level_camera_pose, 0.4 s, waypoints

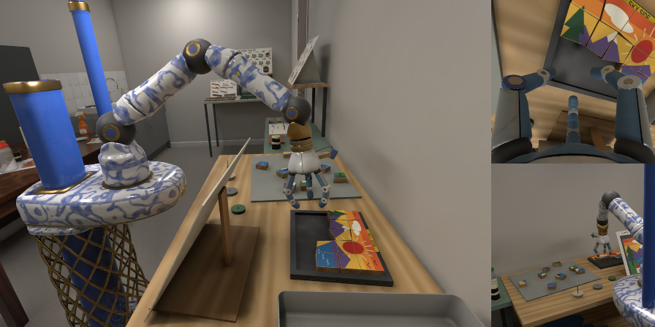R 158 365 649, 13 99 -11, -29 -7 -96, 61, tips 0 -38 147, 33 20 147, -33 19 147. Base. Camera 448, -2 35 94, 100 6 0
R540591412513599489471493404061t500500500i500500500m500500500 B500500500

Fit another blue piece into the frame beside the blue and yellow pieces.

R535591451504600497480497402062
